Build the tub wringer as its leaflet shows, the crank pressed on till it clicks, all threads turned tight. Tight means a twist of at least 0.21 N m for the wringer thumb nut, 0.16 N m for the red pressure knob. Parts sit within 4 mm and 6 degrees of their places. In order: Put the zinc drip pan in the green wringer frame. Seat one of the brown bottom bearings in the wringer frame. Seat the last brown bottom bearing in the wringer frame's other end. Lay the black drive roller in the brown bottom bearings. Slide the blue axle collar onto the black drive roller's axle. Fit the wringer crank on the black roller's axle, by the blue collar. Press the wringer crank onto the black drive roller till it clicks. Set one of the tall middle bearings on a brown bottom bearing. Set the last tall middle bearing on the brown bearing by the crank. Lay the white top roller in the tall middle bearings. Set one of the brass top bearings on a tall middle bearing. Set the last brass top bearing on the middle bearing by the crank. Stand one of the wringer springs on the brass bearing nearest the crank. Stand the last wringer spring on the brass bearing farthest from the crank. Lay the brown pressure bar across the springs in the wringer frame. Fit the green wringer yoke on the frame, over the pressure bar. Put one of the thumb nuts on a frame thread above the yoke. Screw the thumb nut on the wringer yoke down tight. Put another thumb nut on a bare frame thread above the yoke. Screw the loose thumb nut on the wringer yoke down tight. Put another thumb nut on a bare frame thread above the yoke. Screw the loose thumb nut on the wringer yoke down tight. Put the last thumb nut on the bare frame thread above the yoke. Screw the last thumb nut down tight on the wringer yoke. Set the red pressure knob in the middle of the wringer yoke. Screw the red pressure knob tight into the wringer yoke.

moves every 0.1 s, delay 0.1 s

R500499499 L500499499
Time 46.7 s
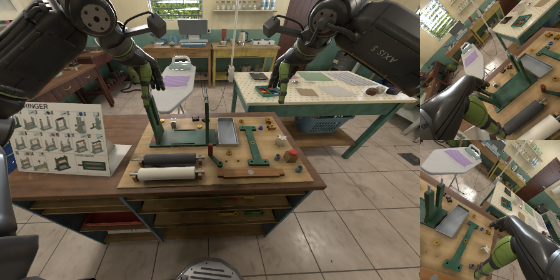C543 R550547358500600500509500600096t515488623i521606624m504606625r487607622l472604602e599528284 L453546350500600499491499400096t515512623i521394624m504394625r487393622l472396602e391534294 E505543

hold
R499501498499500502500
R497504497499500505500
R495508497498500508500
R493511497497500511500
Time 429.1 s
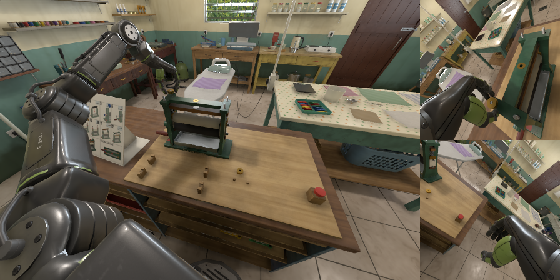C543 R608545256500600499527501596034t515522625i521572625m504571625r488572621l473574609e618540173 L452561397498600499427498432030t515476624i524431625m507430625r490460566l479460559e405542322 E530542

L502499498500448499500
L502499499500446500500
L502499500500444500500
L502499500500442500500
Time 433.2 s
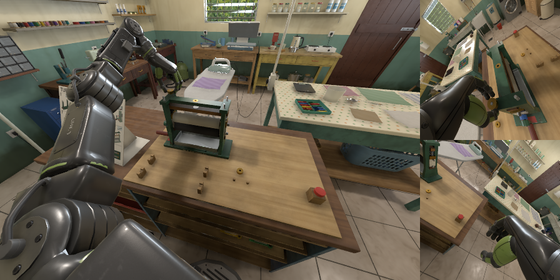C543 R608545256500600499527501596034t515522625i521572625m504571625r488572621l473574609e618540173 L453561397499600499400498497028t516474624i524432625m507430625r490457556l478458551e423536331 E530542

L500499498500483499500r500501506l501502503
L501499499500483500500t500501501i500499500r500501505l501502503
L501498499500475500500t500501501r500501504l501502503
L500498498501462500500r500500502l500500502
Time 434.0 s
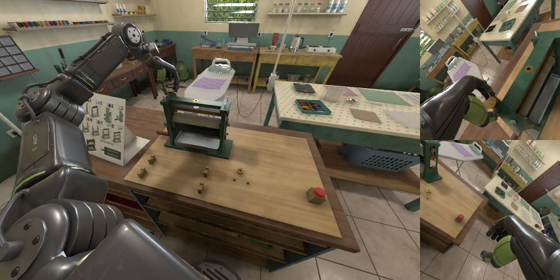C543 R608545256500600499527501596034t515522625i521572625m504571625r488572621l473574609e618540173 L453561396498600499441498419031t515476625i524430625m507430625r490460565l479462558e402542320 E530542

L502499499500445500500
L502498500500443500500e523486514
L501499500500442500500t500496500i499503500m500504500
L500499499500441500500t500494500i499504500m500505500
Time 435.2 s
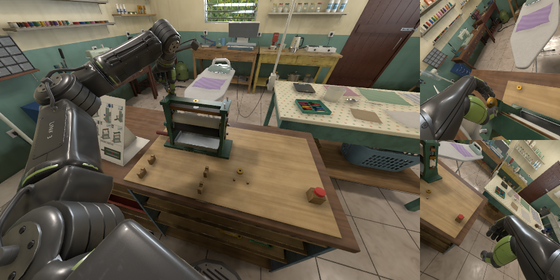C543 R608545255500600499527501596034t515522625i521572625m504571625r488572621l473574609e618540173 L453561396499600499544500410019t517468624i524434625m505434625r490460563l479460557e411537325 E530542

L500498499500557499500t498482494l500500498
L500498499500555499500r500500497l500500498
L499498499500553499500
L499498500500552499500t499482494i498508498m501510496r500499497l500499498e509498507
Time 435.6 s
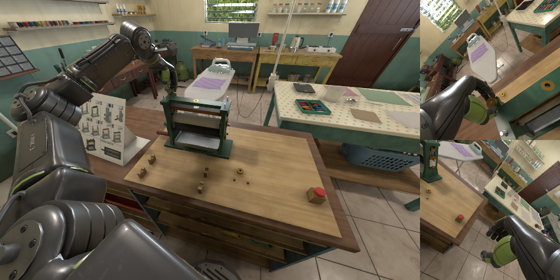C543 R609545256500600499527501596034t515522625i521572625m504571625r488572621l473574609e618540173 L453561396499600499462498408018t516468624i524435625m505434625r490460560l479460554e402541320 E530542

L500498500500551499500
L500498500501548500500t499483494l500499498
L500498500501537500500i499507498m500509497r500499499
L501499499500526500500t498484495l500499499
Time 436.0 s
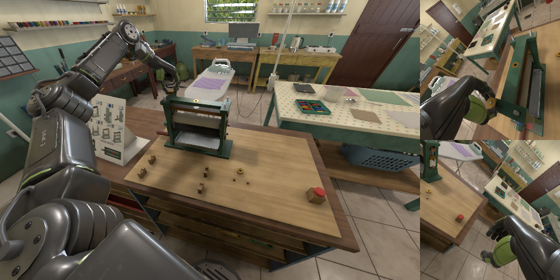C543 R608545256500600499527501596034t515522625i521572625m504571625r488572621l473574609e618540173 L453561397499600499409499458019t516469624i523435625m506434625r490459557l478459552e409540325 E530542

L501498499500520500500m500508497r499499499
L500499500500519500500t498484495i499506498r499499499
L500499500500519501500t498485495
L501499499500518501500t498488497i499505499m500506498
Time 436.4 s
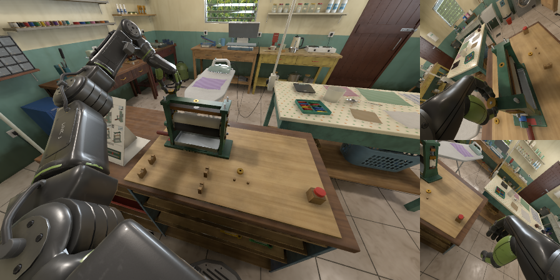C543 R608545256500600499527501596034t515522625i521572625m504571625r488572621l473574609e618540173 L453561397500600499400500491019t516469624i524435625m506435625r490458556l478458551e420538330 E530542

L501499499500512501500t499496499i499502500m500502499
Lt500501500i500499500m500499500
Lt500502500i500497500m500497500
Lt500503500i500496500m500495500
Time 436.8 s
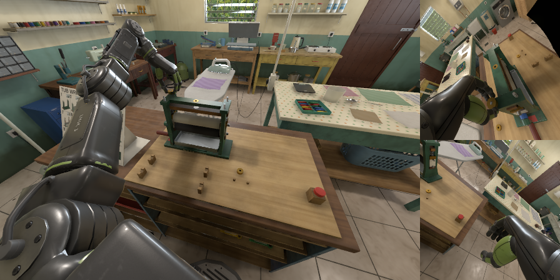C543 R608545256500600499527501596034t515522625i521572625m504571625r488572621l473574609e618540173 L453561397500600500400500509021t517471624i524435625m506434625r490458556l478458551e431534333 E530542

Lm500497500
Li500499500
Lt499502500r500501502l500501501
Li500499500r501503503l500500503
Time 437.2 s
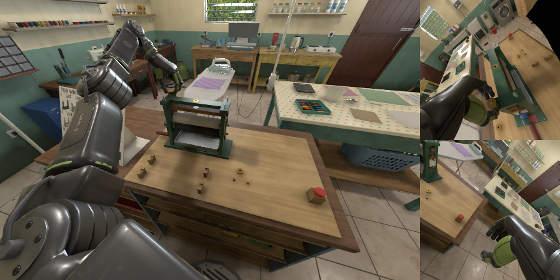C543 R608545256500600499527501596034t515522625i521572625m504571625r488572621l473574609e618540173 L453561397499600500400499509028t517474624i524431625m506430625r490458556l478458551e431534333 E530542

L499499498500494500500r500502506l500501503
L499498499500486500500t499501500l501503504
L498499498500482500500t499501500r500500503l501502505
L499499498500482499500r500500502l500500503e470506489
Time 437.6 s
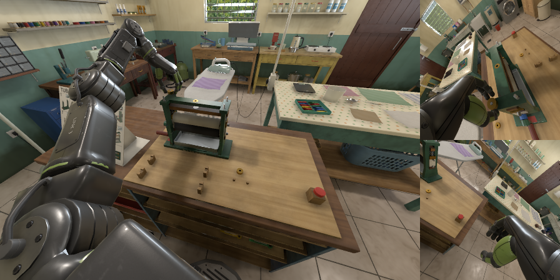C543 R608545256500600499527501596034t515522625i521572625m504571625r488572621l473574609e618540173 L453561397499600499400499499030t516475624i524430625m506430625r490460562l478460555e424536331 E530542

L500499498500483499500r500500502l500499503
L501498498500483499500r500500502l500500502
L501498498500477500500r500500502
L500498499500464500500
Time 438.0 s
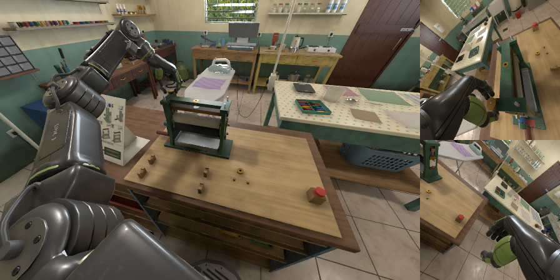C543 R608545256500600499527501596034t515522625i521572625m504571625r488572621l473574609e618540173 L453561397499600499404499473030t515476624i524430625m506430625r490460564l478460559e413539327 E530542

L499498498501454500500l501500500
L500498497501449500500
L501499498500449500500
L502499499500448499500e499494498
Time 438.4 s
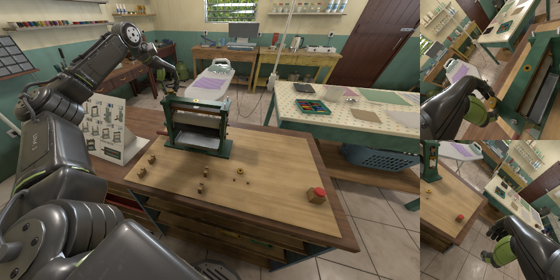C543 R608545256500600499527501596034t515522625i521572625m504571625r488572621l473574609e618540173 L453561396498600499438498421031t515476624i524430625m506430625r490460565l479461560e402541320 E530542

L502499499500445500500r500500501
L502498499500443500500
L502499499500442500500t500499500i500501500m500501500
L501500500500441500500t500495500i500504500m500505500e539483520
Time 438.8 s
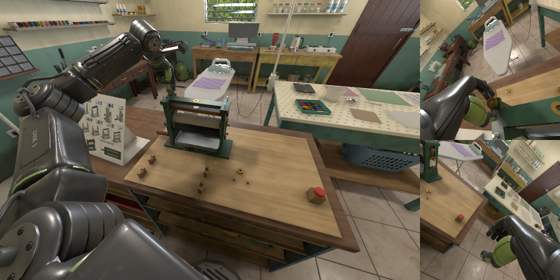C543 R608545256500600499527501596034t515522625i521572625m504571625r488572621l473574609e618540173 L453561397500600499514499401031t515476624i524430625m506430625r490460566l479461560e405538322 E530542

L500499500500441501500
L500498499500455501500t500495500i500504500m500505500
L501499498499480501500t500499500i499500500m500501500
L500499497499510500500t501489497i499505499m500506498r500499498l500500499
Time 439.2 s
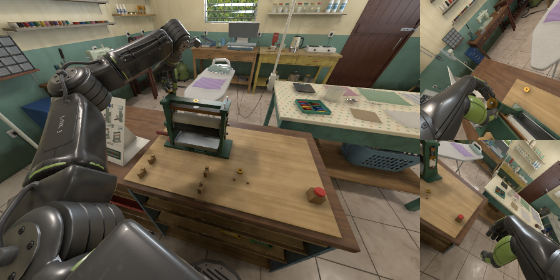C543 R608545256500600499527501596034t515522625i521572625m504571625r488572621l473574609e618540173 L453561397499600500580500440023t515472625i524434625m506433626r490460566l479461559e421533329 E530542

L499500497499538500500t502479493i498510497m500511495r500500497l500500497
L498499497499554500500t501485495i499508498m500509496r500500497e458511481
L499499498500558500500i499508497r500500497l501500497
L499499499500558499500t500485495i499509497m500509497r500500497
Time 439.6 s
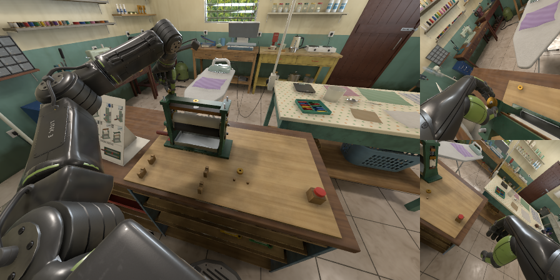C543 R608545255500600499527501596034t515522625i521572625m504571625r488572621l473574609e618540173 L453561396499600499547499412019t516469624i524434625m506434625r490460564l479461557e412536325 E530542

L499499499500558499500t500482494i499510497m500510496r500500497l501499498
L499498499500556499500t500480493i498511497m500511496r500500497l500500498
L500498499500553499500l500500498
L500498499500552499500m500510496r500499497l500500498e507499505
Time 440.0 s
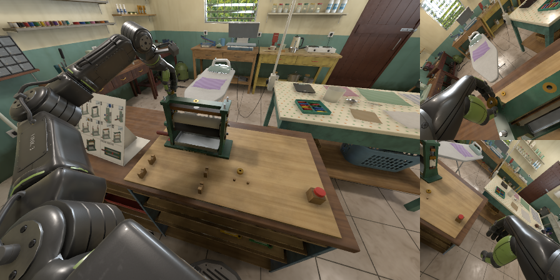C543 R608545256500600499527501596034t515522625i521572625m504571625r488572621l473574609e618540173 L453561397499600499465498406019t516469624i524435625m506435625r490460560l479460554e402541320 E530542

L500498499500551499500i499510497l500499498
L500498499501549500500
L501499499501540500500t499482493i499509497m500509496r499499499l500499499
L501499499500528500500t499482494m500508497l500499499
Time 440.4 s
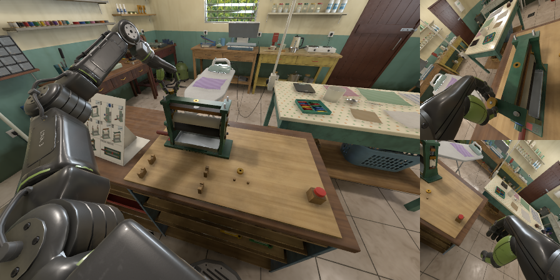C543 R609545256500600499527501596034t515522625i521572625m504571625r488572621l473574609e618540173 L453561397499600499411499455019t516469624i524435625m506435625r490459557l479459552e408540324 E530542

L501498499500521500500t499482494i498508498r500499499
L500498499500519500500r500499499
L500499499500519500500r500498499
L501499499500519501500
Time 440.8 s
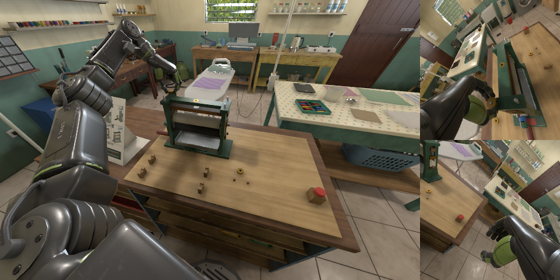C543 R608545256500600499527501596034t515522625i521572625m504571625r488572621l473574609e618540173 L453561397500600499400500490019t516469624i524435625m506435625r490458556l478458551e420537330 E530542

L501499499500513501500
hold
hold
Lt499483495i499507498m500506498
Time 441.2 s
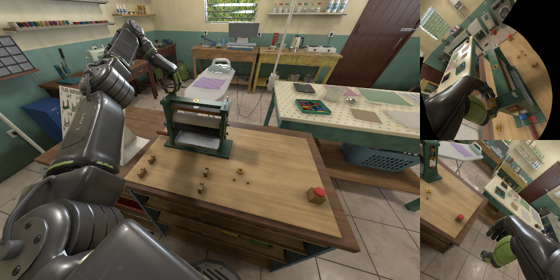C543 R608545256500600499527501596034t515522625i521572625m504571625r488572621l473574609e618540173 L453561397500600499400500509019t516470624i524435625m506435625r490457556l478458551e433533333 E530542

Lt499485495i499506498
Lt500494498i500503499m500502499
Lt500501500i500499500m500499500
Lt500503500i500497500m500497500
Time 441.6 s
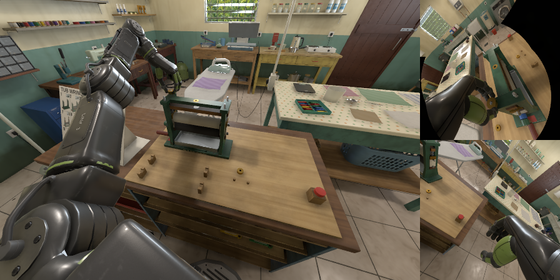C543 R608545256500600499527501596034t515522625i521572625m504571625r488572621l473574609e618540173 L453561397500600499400500509020t516470624i524435625m506435625r490457556l478458551e433533333 E530542

Lt500503500i500496500m500496500
hold
Li500499500
L499498499501494500500
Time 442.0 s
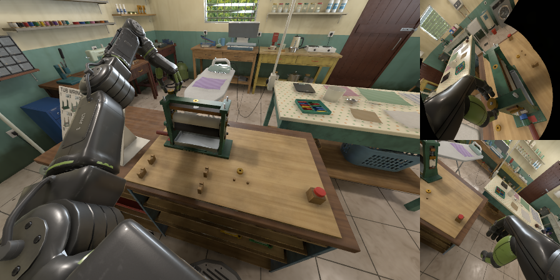C543 R608545256500600499527501596034t515522625i521572625m504571625r488572621l473574609e618540173 L453561397499600499400500509028t516474624i524431625m506431625r490457556l478458551e433533333 E530542

L499498499501487500500
L498499497500483500500e461509489
L499499497500483500500t500501500r500502502l500501501
L500499498500483499500t499501500i500499500r500501504l501503503
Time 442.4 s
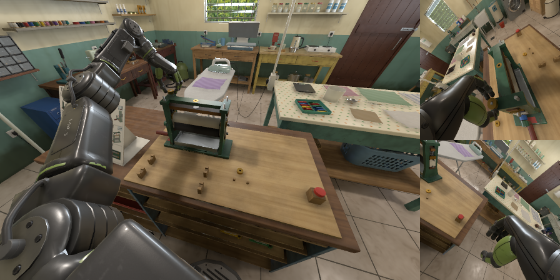C543 R608545256500600499527501596034t515522625i521572625m504571625r488572621l473574609e618540173 L453561397499600499400499493028t516475624i524431625m506431625r490457556l478458551e421537330 E530542

L501499499500482499500r500503504l501502505
L500498499500479500500m500499500r500501506l500501503
L499498499501467500500t500501500r500500504l500500502
L499498498501455500500r500500504l500500502
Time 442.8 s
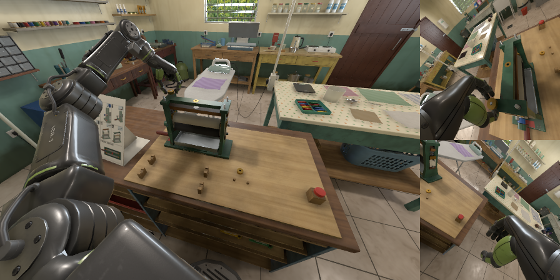C543 R608545256500600499527501596034t515522625i521572625m504571625r488572621l473574609e618540173 L453561397499600499406499466030t515475624i524431625m506431625r490460561l479461555e411539326 E530542

L500498497500450500500
L501498497500449499500r500500502l501500502e488498491
L502499499500449499500
L502499499500448500500r500500501l500500502
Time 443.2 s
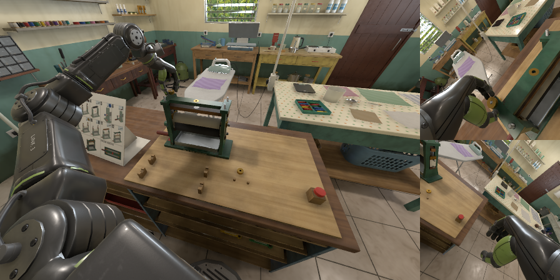C543 R608545256500600499527501596034t515522625i521572625m504571625r488572621l473574609e618540173 L453561397499600499451498413031t515476624i524430625m506430625r490460565l478461557e402541319 E530542

L502500499500446500500
L501499500500443500500l500500501e526485515
L501499500500441500500t500496500i500503500m500505500
L501498499500441501500
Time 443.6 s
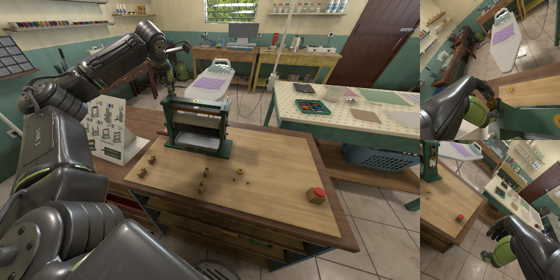C543 R608545256500600499527501596034t515522625i521572625m504571625r488572621l473574609e618540173 L453562397500600499528499404031t515476624i524430625m506430625r490460566l478461559e407537323 E530542

L501500499499450501500i500503500m500505500e543488518
L501499498499472501500t500497501i500503501m500499500
L500499497499499501500i500503501
L498499497499530500500t500499500i499500500m500503499
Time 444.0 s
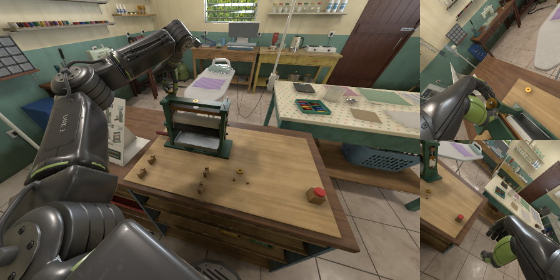C543 R608545256500600499527501596034t515522625i521572625m504571625r488572621l473574609e617540173 L453561397499600500582500443024t515472624i524434625m507433626r490460566l479461559e422532329 E530542

L497499498499551499500t501486495i498507497m499510496r500500498l500500499
L498499498500559499500t502475490i498513495m499515494r500500497l501500497e458513479
L500498498500558500500t502477491m500512495
L500498499500556500500t501477491i498513496m500512496r500500497l501499497
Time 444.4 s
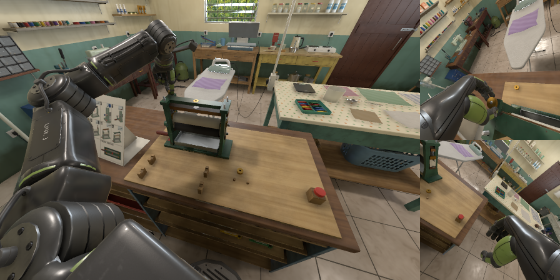C543 R608545255500600499527501596034t515522625i521572625m504571625r488572621l473574609e618540173 L453561397499600498533499406019t516469624i524434625m506435624r490460564l479461558e409536323 E530542

L500498499500555499500r500500497
L500498499500552499500t500478492l500500498
L500498499501551499500t500480493i499511497m500511496r500500497l500500498
L500498499501552499500t500481493m500510496l500500498e512497509
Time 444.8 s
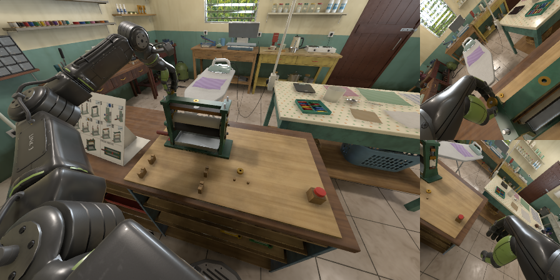C543 R609545256500600499527501596034t515522625i521572625m504571625r488572621l473574609e618540173 L453561397499600498455498411018t516469624i523435625m505435625r490460561l479460555e402541319 E530542

L500498499500552500500t500483494i499509498m500509497r500499497l500499498
L501498499500545500500t499484495m500508497l500499498
L501498499501532499500t499485495i498508498
R500499498 L501498499501523500500t499486496i498507498m501507498r499499499l500499499
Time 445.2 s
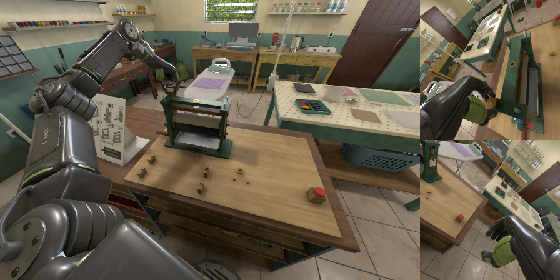C543 R608545256500600499527501596034t515522625i521572625m504571625r488572621l473574609e618540173 L453561397499600499407499463018t516469624i524436625m505436625r490459558l479460552e410539325 E530542

L500499499500519501500t499486496i499506498m501506498l500499499
L500499499500519501500t499487496i499506498
L500499499500519501500i499505498m500506498r500499499
L500499499500516501500t499493498i499503499m500503499
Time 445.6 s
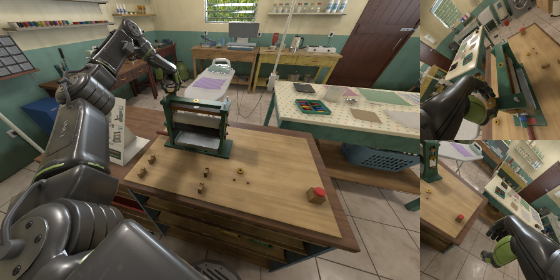C543 R608545256500600499527501596034t515522625i521572625m504571625r488572621l473574609e618540173 L453561397500600499400500494019t516470624i524436625m506436625r490458557l478458551e422537330 E530542

Lt500499500i500501500m500501500r500501500
L500499498500502501500t500502500i500498500m500498500r500501501
Lt500503500i500496500m500496500
Lt499503500i500495500m500495500
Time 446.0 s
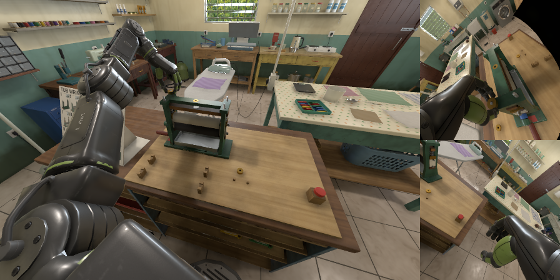C543 R608545256500600499527501596034t515522625i521572625m504571625r488572621l473574609e618540173 L453561397500600499400500509022t516472624i524435625m506435625r490459557l478458551e432533333 E530542

L500499499500500500500i500497500
Lt499502500r500500502l500501501
Lr500501506l501502505
L499499498500496501500l500501504
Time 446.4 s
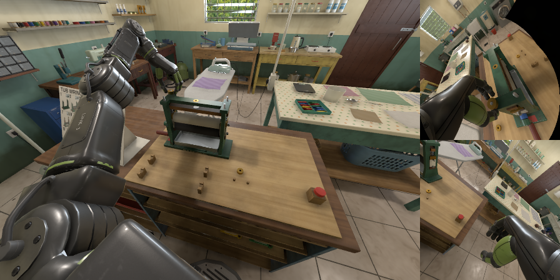C543 R608545256500600499527501596034t515522625i521572625m504571625r488572621l473574609e618540173 L453561397500600499400500509029t516475624i524431625m506430625r490459557l478459551e433533333 E530542

L499499498500489500500i499500500r500500503l500501503
L498499498500484500500r500500502l501502503
L498498498500483500500r500500502l501501503e468507488
L500498498501482499500r500500502
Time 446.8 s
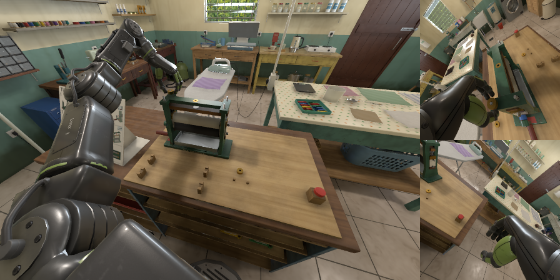C543 R608545256500600499527501596034t515522625i521572625m504571625r488572621l473574609e618540173 L453561397499600499400499495030t515476624i524431625m506430625r490460563l478461556e422537330 E530542

L501498498501482499500r500500502
L500500499500481499500l500500502
L500499499500470500500
L500499498500457500500
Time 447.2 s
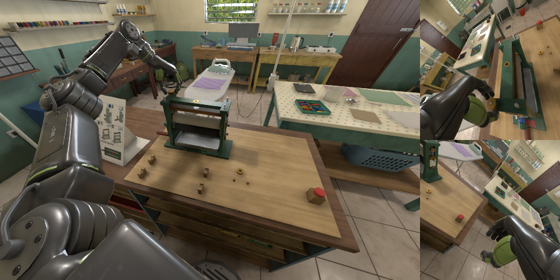C543 R608545256500600499527501596034t515522625i521572625m504571625r488572621l473574609e618541173 L453562397499600499405499468030t515476624i523431625m506430625r490460565l479461559e411540326 E530542

L500498497500450500500
L500498497500449500500e486498489
L502498499501449500500
L502498499501447499500
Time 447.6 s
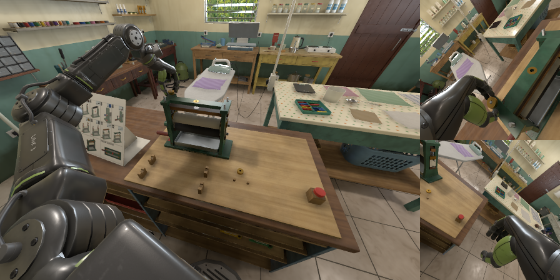C543 R608545256500600499527501596034t515522625i521572625m504571625r488572621l473574609e618540173 L453562396498600498447498415030t515476624i523431625m506430625r490460566l479461560e402541319 E530542

L502498499500446499500
L501499500500444500500e525485515
L501500500500442501500t500496500i500504500m500505500
L501499499500440501500
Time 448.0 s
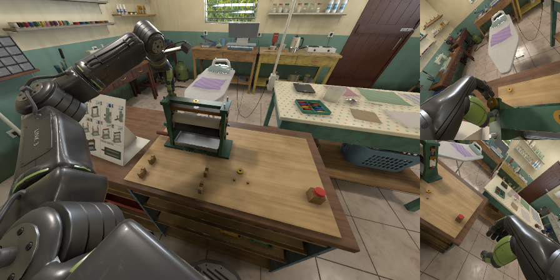C543 R608545256500600499527501596034t515522625i521572625m504571625r488572621l473574609e618540173 L453561397500600499524499403030t515476624i523431625m506430625r490460566l479461560e407537322 E530542

L501499499499446500500t500496500m500505500e545486519
L501499498499467500500t500496500i500504500m500500499
L500499497499494501500t500492498i500503499m500505498r500500499l500500499
L499499497499525500500t502481493i499509497m500512495r500500497l501500497
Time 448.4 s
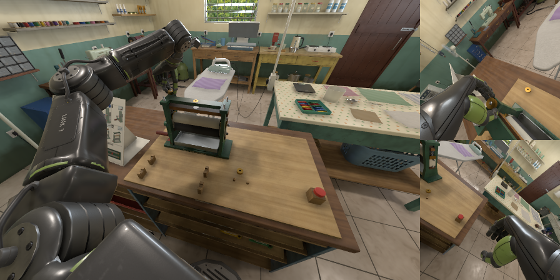C543 R608545256500600499527501596034t515522625i521572625m504571625r488572621l473574609e617540173 L453561397500600500582500442023t515472624i524434625m506433626r490460566l479461560e421532329 E530542

L498499497499548500500t502477491i498512496m500515494
L498499498500557500500t501485495i499509498m500511496r500500497l501499497e459513480
L499498498500558500500t500483494i498510497r500500497l501499497
L499498498500557499500t499480493i498511497m499511496
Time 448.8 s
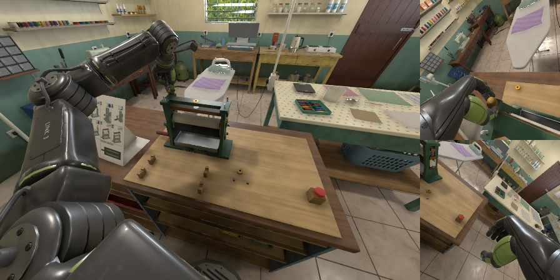C543 R608545255500600499527501596034t515522625i521572625m504571625r488572621l473574609e618540173 L453561396499600499538499407019t517469623i524435625m506435625r490460563l479461557e409536324 E530542

L500498499500555499500m499512495r500500497l500500498
L499498499500553499500l500500498
L499498499500552499500t499481493i499510497m501510496r500499497l500500498e500501500
L499498500500551499500t499482494i499509497m501510496l500499498
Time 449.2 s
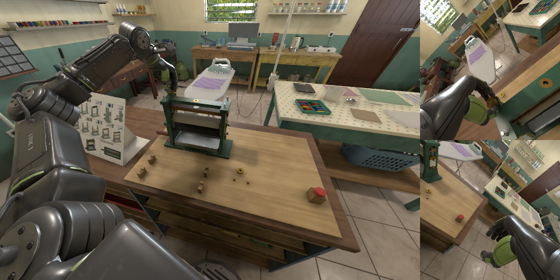C543 R608545256500600499527501596034t515522625i521572625m504571625r488572621l473574609e618540173 L453561396499600499458498409018t517469624i524436625m505435625r490460559l479460554e401541319 E530542

L499498500500551499500
L500499500500546499500t498483494i498508497m500509496r499499499
L501499499500534499500t498484495m500509497l500499499
L501498499500524500500i498507498m500508497r500499499
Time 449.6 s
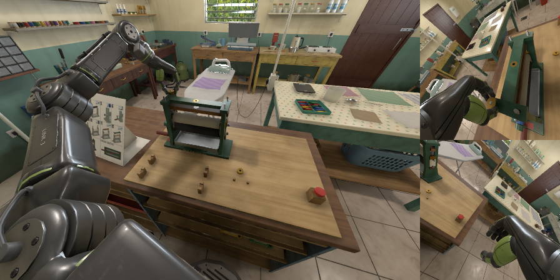C543 R608545256500600499527501596034t515522625i521572625m504571625r488572621l473574609e618540173 L453562397499600499408499461019t517469624i524436625m506435625r490459557l479459552e409539325 E530542

L500498499500520500500r500499499
L500499500499520500500
L500499500499519500500
L501499499500517500500
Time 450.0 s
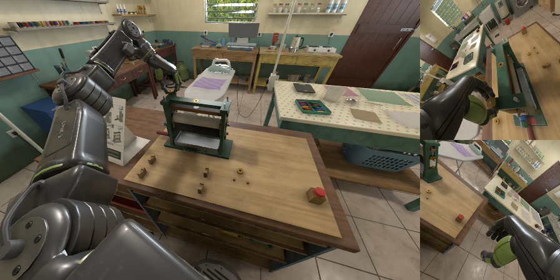C543 R608545256500600499527501596034t515522625i521572625m504571625r488572621l473574609e618540173 L453561397500600499400499493019t517469624i524435625m506435625r490458556l478459551e421537330 E530542

L501499499500510500500
Lt497485495r500499499
hold
hold
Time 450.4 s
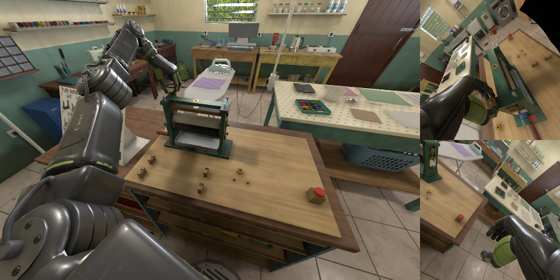C543 R608545256500600499527501596034t515522625i521572625m504571625r488572621l473574609e618540173 L453561397500600500400500509019t517469624i524435625m506435625r490457556l478459551e431534333 E530542

Lt498490497i499505499m500505498
Lt500498500i500501500m500501500
Lt500502500i500498500m500498500
Lt500503500i500496500m500496500
Lt500503500
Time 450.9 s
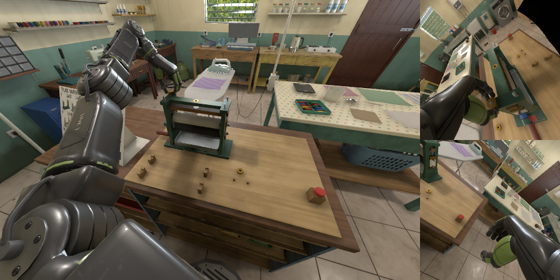C543 R608545256500600499527501596034t515522625i521572625m504571625r488572621l473574609e618540173 L453561397500600500400500509023t517472624i524433625m506434625r490457556l478459551e432534333 E530542

Li500498500
Li500501500
Lt499501500i500501500r500502502l500501501
L499499498500498500500t499502500i499500500m500499500r500503504l501503503
L499499499500491501500t498502500i500499500r500502506l500502505
